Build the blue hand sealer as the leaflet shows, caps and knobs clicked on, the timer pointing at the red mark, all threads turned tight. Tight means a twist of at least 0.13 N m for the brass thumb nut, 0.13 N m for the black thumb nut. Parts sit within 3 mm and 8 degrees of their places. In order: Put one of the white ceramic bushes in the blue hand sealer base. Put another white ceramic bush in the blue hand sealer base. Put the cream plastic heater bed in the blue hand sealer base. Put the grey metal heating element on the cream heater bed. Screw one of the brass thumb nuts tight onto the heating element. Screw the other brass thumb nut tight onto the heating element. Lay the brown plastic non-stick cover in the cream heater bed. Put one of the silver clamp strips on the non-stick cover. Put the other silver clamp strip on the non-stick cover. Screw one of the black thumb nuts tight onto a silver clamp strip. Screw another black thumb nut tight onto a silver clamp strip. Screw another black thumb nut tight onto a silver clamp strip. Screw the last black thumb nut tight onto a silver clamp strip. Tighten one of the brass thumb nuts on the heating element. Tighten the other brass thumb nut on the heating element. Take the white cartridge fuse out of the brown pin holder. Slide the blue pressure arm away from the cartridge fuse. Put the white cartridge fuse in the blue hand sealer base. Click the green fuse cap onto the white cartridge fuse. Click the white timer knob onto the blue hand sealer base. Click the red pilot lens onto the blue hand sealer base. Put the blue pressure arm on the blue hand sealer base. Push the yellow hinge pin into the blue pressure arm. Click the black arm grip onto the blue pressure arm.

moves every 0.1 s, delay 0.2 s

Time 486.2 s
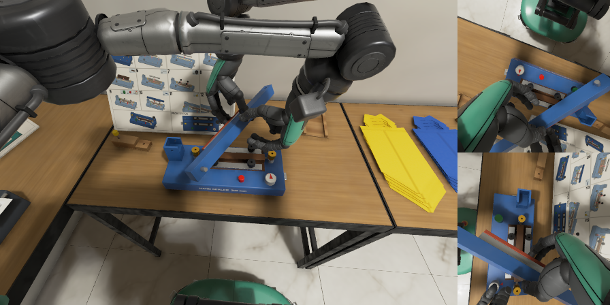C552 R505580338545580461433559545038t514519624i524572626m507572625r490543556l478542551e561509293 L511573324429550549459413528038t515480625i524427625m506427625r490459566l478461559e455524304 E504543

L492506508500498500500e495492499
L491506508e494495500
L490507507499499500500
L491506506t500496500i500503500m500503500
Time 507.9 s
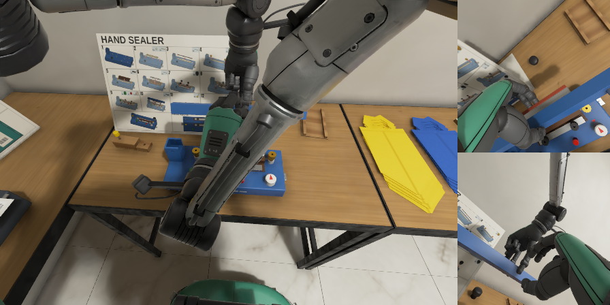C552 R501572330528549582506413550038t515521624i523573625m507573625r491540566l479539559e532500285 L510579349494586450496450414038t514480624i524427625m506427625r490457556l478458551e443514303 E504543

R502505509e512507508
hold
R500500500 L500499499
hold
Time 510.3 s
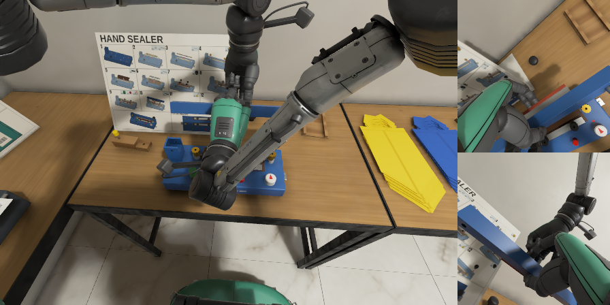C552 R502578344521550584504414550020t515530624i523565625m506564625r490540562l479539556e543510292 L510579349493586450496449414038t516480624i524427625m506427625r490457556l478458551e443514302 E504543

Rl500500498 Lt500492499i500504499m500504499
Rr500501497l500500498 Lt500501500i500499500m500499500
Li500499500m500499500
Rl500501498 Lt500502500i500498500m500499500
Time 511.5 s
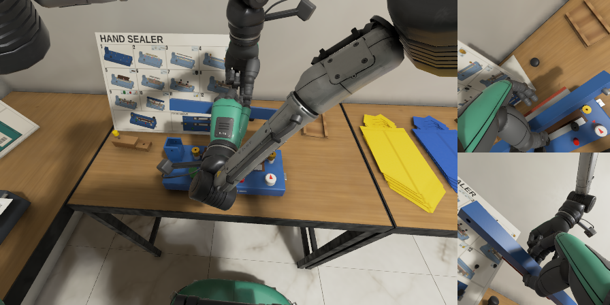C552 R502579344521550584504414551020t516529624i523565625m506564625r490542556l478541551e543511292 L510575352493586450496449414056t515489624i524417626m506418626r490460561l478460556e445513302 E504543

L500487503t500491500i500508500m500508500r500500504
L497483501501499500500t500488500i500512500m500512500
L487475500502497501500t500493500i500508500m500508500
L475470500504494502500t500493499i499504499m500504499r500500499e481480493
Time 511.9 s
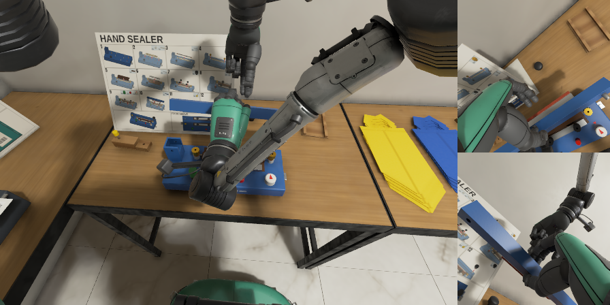C552 R502579344521550584504414551020t516529624i523565625m506564625r489543556l478541550e543511292 L511569354493586450496449414045t515483624i524423626m506423626r490460566l479461559e446512302 E504543

L460478500505491503500t500501500i500503500m500503500r500499500e469480491
L450489501507489503500t500497500i500503500r500500501e458484488
R499500498497500500500 L445498501507488504500t500493499i500504500m500504499r500500499e456490487
R498500498494500500500e511500502 L445501501507488505500t502480495i499510498m500510497r500500497l500499498e459492485
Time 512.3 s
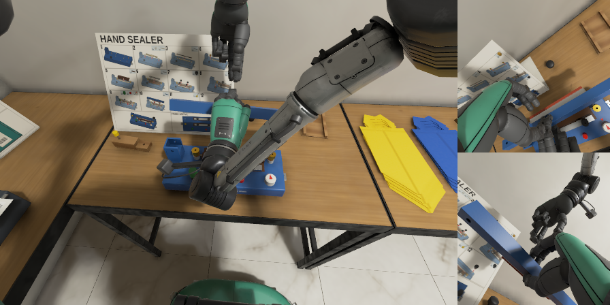C552 R502579345521550584504414550020t516529624i523565625m506564625r489543556l478541550e543511292 L498560354496589455506455411031t515477624i524430625m506431625r490460566l479461559e434505298 E504543

R498500497489500501500e521502504 L446504501507488505500t500499500i500501500m500501500r499500500l500499500e462496485
R498501495485500502500e529503504 L447507501507488505500t499506502i500497501m500497501r500500501l500500501e464498484
R497501495482500502500t500530488m500486493e533506504 L447509501507488505500e467500484
R496501495481500502500e534510504 L447511501507488506500i500498500e470502484
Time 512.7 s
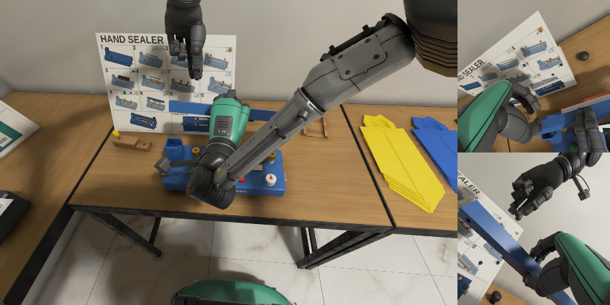C552 R501580343521560577505420560020t516529624i523565625m506564625r489543556l478541550e551511294 L476561355498593464525466409016t516467623i523436625m506436624r490460565l479461559e418503292 E504543

R497502495480499501500e528507502 L448514501507488506500e473505486
R497502495480499501500 L449516502506489506500e475506486
R496502495481500502500 L450518501506489506500
R496503495481500502500 L451521501506489506500e476517489
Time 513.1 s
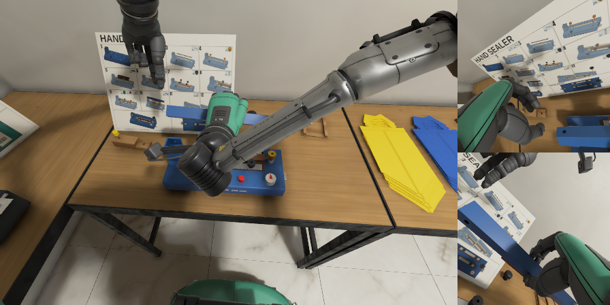C552 R500582341519579558507440580020t515529624i523564625m507564625r489543556l478541550e562514294 L454566356496596473542477412026t515474625i524432625m506432625r490460566l479461560e405504285 E504543

R497502496480500501500 L452523501505489506500e478521491
R497502496480500501500 L453525502505489506500e480524492
R497503496480500501500 L453526501505489506500e482522491
R497504496480499501500 L454527501505489506500e484523492
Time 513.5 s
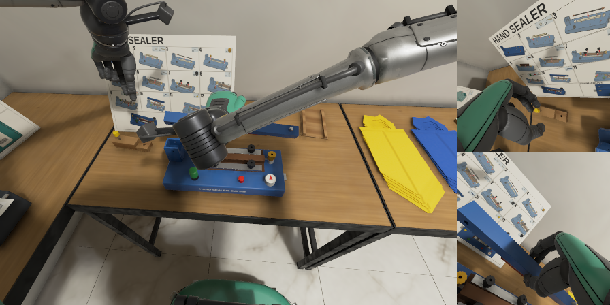C552 R499584338518593533508466594020t515529624i523564625m507564625r489543556l478541550e567514294 L433576357492598480557488419027t515474625i524432625m506432625r490460566l479461560e396512281 E504543

R497505496481499501500 L459532501504491506500e487522494
R497507496483500501500 L465537501504492505500
R498512497489500500500 L478542501503495504500
R499514499496500500500 L490541501e499521503
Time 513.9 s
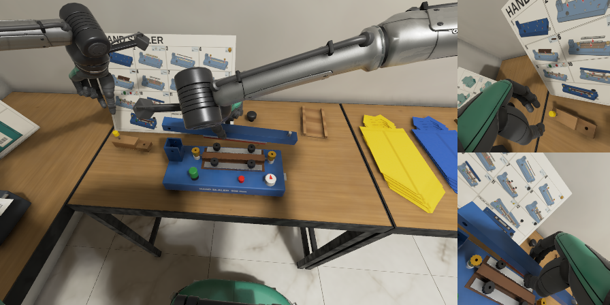C552 R497587336516599506508493599020t514529624i523564625m507565625r489543556l478541550e569517294 L415588358486598484569498428027t515474625i524432625m506432625r490460566l479461560e391521278 E504543

R500510499 L497533500e501516504
Rt503529489m498484492 L499521499500499500500e502509504
L501508499
R501498500 L501502499
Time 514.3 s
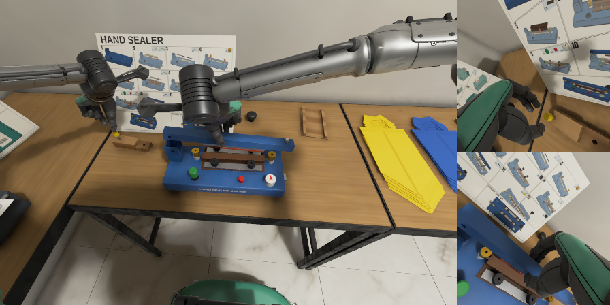C552 R497592335516599499508500600020t514529624i523564625m507565626r489543556l478541550e568519295 L410604358484598485571501430027t515474625i524432625m506432625r490460566l479461560e391528280 E504543

hold
hold
hold
hold
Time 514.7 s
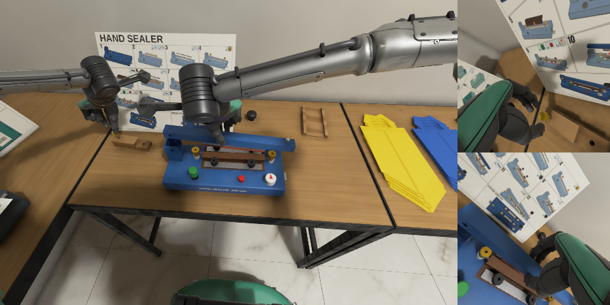C552 R497591335516599499508500600020t514529624i523564625m506564625r489543556l478541550e568519295 L410604358485598485572501430027t515474625i524432625m506432625r490460566l479461560e391527280 E504543

hold
hold
R500498499
hold
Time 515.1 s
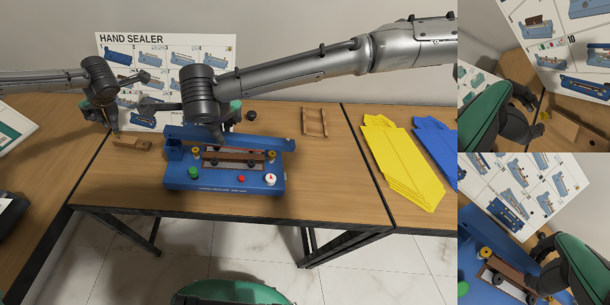C552 R497591335516599499508500600020t514529624i523564625m506564625r489543556l478541550e568519295 L410604358485598485572501430027t515474625i524432625m506432625r490460566l479461560e391527280 E504543

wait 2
R499500500500500499500
R499501500500500498500
R498502499500500496500
R498502500500501495500
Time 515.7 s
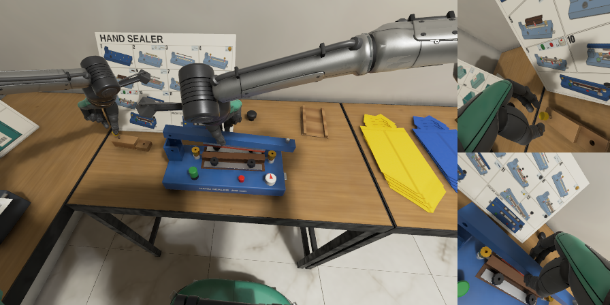C552 R497592335516599499508500600020t514529624i523564625m506564625r489543556l478541550e567519295 L410604358485598485572501430027t515474625i524432625m506432625r490460566l479461560e391527280 E504543

R498503500499501495500
R498503499499500495500t504529489
R498503499500500496500
R499502499500500497500
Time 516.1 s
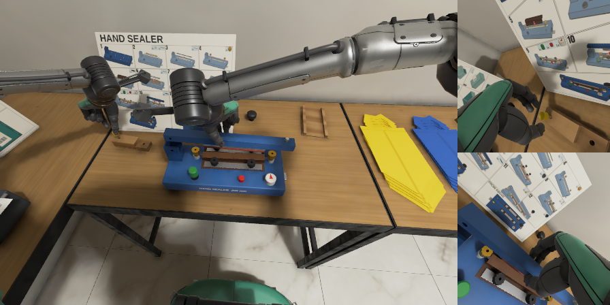C552 R496593335522597498509500600020t514529624i523564625m506564625r489543556l478541550e563520296 L410604358485598485572501430027t515474625i524432625m506432625r490460566l479461560e391527280 E504543

R500500500
hold
hold
hold
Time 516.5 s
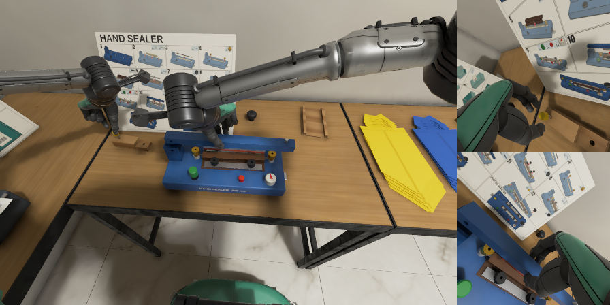C552 R496594335526597498509500600020t515529624i523564625m506564625r489543556l478541550e562520296 L410604358485598485572501430027t515474625i524432625m506432625r490460566l479461560e391527280 E504543

R499499500499499499500
R499499500499498499500
R499499500499498500500
R500499500499499500500
hold
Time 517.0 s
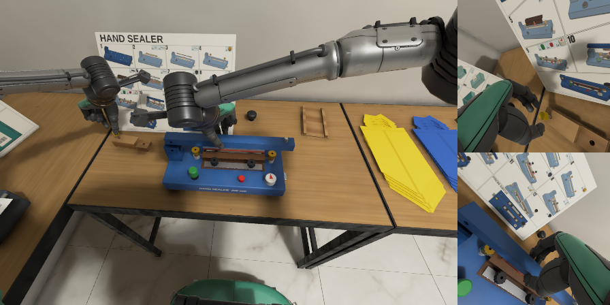C552 R496594335526596497507501600020t515529624i523564625m506564625r489543556l478541550e562520296 L410604358485598485572501430027t515474625i524432625m506432625r490460566l479461560e391527280 E504543

hold
R501498499
R501498499499499500500
R501500499
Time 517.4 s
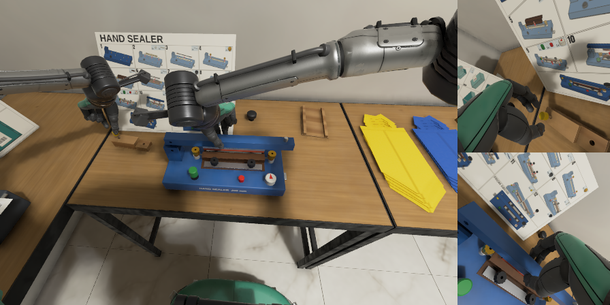C552 R496594335526596497506502600020t515529624i523564625m506564625r489543556l478541550e562520296 L410604358485598485572501430027t515474625i524432625m506432625r490460566l479461560e391527280 E504543

R500503499e497499500
R500505499
R500504500
hold
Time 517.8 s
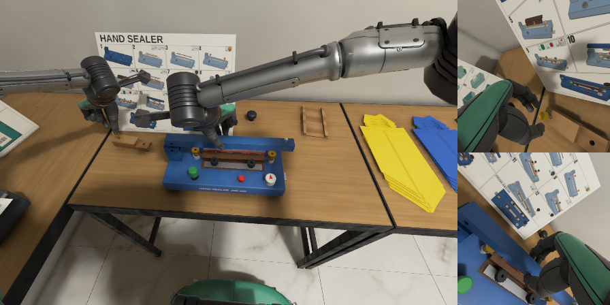C552 R496596335526596496506503600020t515529624i523564625m506564625r489543556l478541550e562520296 L410605358485598485572501430027t515474625i524432625m506432625r490460566l479461560e391527280 E504543

hold
hold
hold
hold
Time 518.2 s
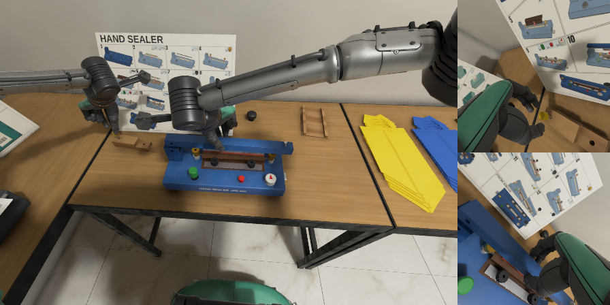C552 R496597335526596496506503600020t515529624i523564625m506564625r489543556l478541550e562521296 L410605358485598485572501430027t515474625i524432625m506432625r490460566l479461560e391527280 E504543

R500499500
R500499501
hold
R500498501
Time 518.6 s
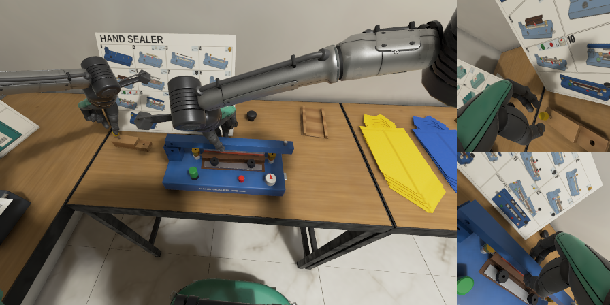C552 R496597335526596496506503600020t515529624i523564625m506564625r489543556l478541550e562521296 L410605358485598485572501430027t515474625i524432625m506432625r490460566l479461560e391527280 E504543

hold
hold
hold
R500500499t501525491i499488496m500486494 L500502500
R500502499500501499500t501521493i499490497m500488495 L500505500
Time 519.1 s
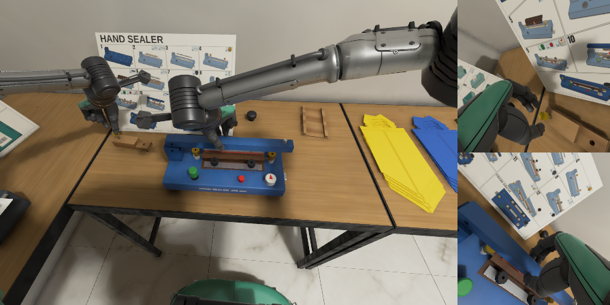C552 R496597335526596496506503600020t515529624i523564625m506564625r489543556l478541550e562521296 L410605358485598485572501430027t515474625i524432625m506432625r490460566l479461560e391527280 E504543

R499505499t501519494i499491497m500489495 L500508500
R499506499501500499500t501517495i498492498m500490496 L500508499t500495500i500502500m500503500
R499506499501500499500t500516496i499493498 L500507499t500493500i500505500m500505500
R499505499m499491496 L500505499m500505500
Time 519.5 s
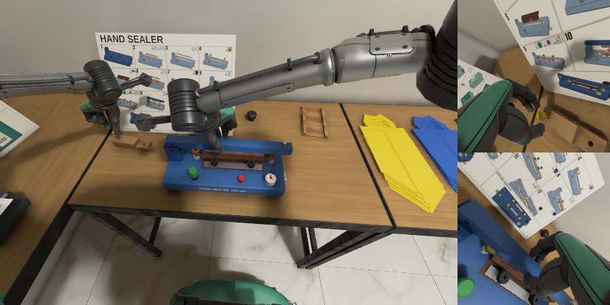C552 R496599335527596497506502600021t515528624i523564625m507564625r489543556l478541550e561522296 L410608358485598485572501430023t515472625i524433625m506434625r490460566l479461560e392528281 E504543

R499504499t500515496i499494498 L500503500t500494500i500505500m500505500
R499503499t500511497i499495499m500494497 Lt500495500i500505500m500505500
R500501499501500499500t500504499i500498499m500498499 Lt500495500i500505500m500505500
R500500500501501499500t500499500i500501500m501500500 Lt500499500i500503500m500503500
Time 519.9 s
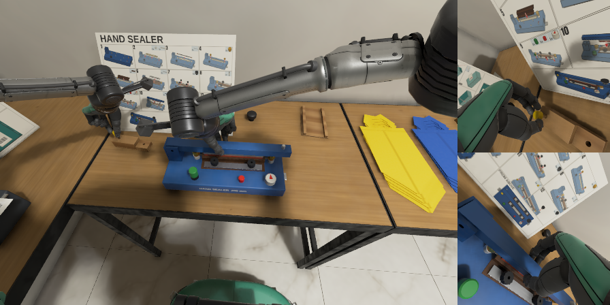C552 R496601335528596496507502600021t515528625i523565625m506564625r489543556l478541550e560523297 L410609358485598485572501430011t515465625i524439625m506439625r490460566l479461560e392529281 E504543

Rt500499500i500501500m500501500 Lt501493498i500502499m500502499l500500499
R500500500499500500500t500499500i500502500m500502500 Lt501487495i499504498m500504497r500500497l500500498
Rt500498500i500503500m500503500 L500498500t502483494i499506498m500506497l501500497
R500498500t500494500i500506500m500506500r500499502l500499501 L500496500t501486495i498507498r500500497
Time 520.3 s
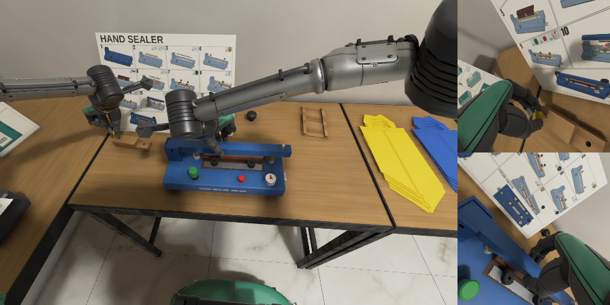C552 R496601335528596497507501600025t515526625i523566625m507566625r489543556l478541550e559523297 L410609358485598485572501430008t515464625i524440625m506441625r490460565l478461559e392529281 E504543

R500492499l501497503 L500492499i498508497m499507497r500500497l501499497
R500485499t500499499i500501500m500502500r500499506l500499504 L500490499r500500497
R501477501500499501500t500496499i500505500m500505500r500499504l501499503e505485497 L500487500r500500497l500500498
R505472504500498501500t500494500i500506500m500506500r501498504l501500505e510483496 L501486500r500500497l500500498
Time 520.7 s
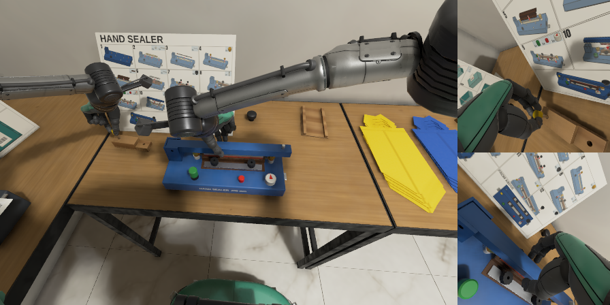C552 R496597335528596496507502600035t515522624i523571625m507571625r490541560l478540554e560522296 L410606358485598485572501430007t515463624i524440625m506441625r490460561l479460555e392528280 E504543

R517479516500495503500r501498503 L501486500
R530491529500491505500t500497500r500499503l500500503 L501488499i499507498r500499498l500499498
R538502538500488507500l500500502 L501492500
R538508541500486508500r500500502e542509491
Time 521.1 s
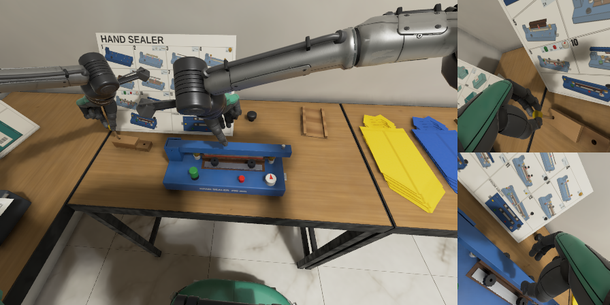C552 R502590342525597498500502600046t515516624i523577625m507577625r490539564l479539558e569518295 L410601358485598485572501430007t515463624i524440625m505441625r490460558l479460553e391527280 E504543

R533511545500486508500r500501501e535512491 Lr499499499l500499499
R528510548500486508500r500501501e524515494
R522511551499487508500r500501501e512519498
R518511553499487508500e501521502 Lr500499499
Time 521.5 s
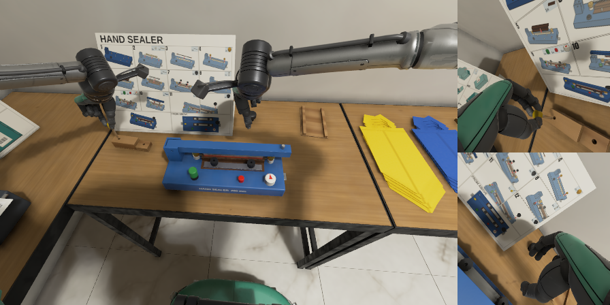C552 R515594360514599501480502598047t515516624i523577625m507577625r490540565l478539559e584523291 L410601358485598485572501430007t515463624i524440625m505441625r490459557l478459551e391527279 E504543

R513513554499487508500e488525507
R509516552499487507500
R505526539500491506500
R502536523500495504500
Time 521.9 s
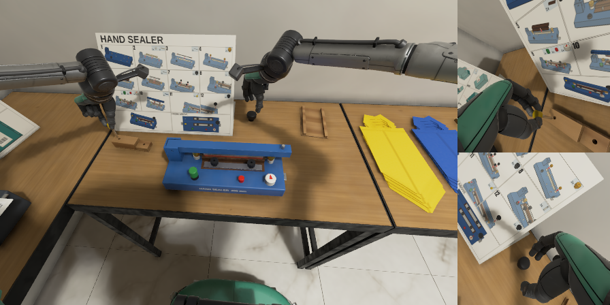C552 R521600381504600499462502592047t515516624i523577625m507577625r490540566l478539559e580533294 L410601358485598485572501430007t515463624i524440625m505441625r490458556l478459551e391527279 E504543

R500533509
R499522503
R499510500501500500500
R499504499
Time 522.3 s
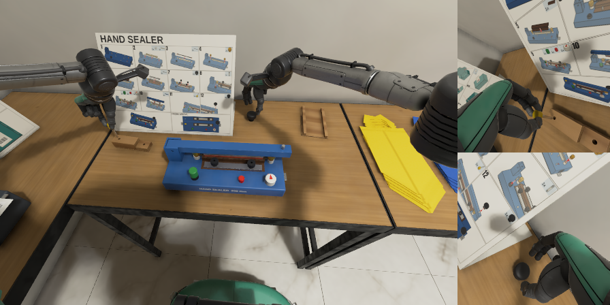C552 R522612387500600499457501590047t515516624i523577625m507577625r490540566l478539559e573543295 L410601358485598485572501430007t515463624i524440625m505441625r490458556l478459551e391527279 E504543

hold
hold
hold
hold
L502499498503500500500
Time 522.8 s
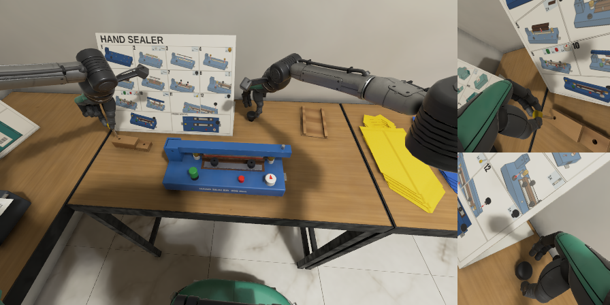C552 R522614387501600500457501590047t515516624i523577625m507577625r490540566l478539559e573544295 L410601358485598485572501430007t515463624i524440625m505441625r490458556l478459551e391527279 E504543

L504499495506500499500
L506500490511499498500
L509500487515499497500
L512500485518498496500
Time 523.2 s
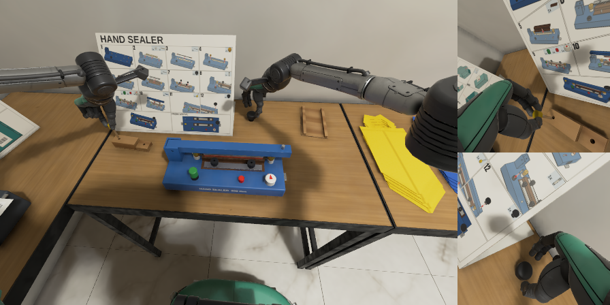C552 R522614387500600499457501590047t515516624i523577625m507577625r490540566l478539559e573544295 L412601356486599494572506431007t515463624i524440625m505441625r490458556l478459551e388527276 E504543

L513500484519498496500
L513501483519498496500
L513501484519498496500
L513501484519498496500
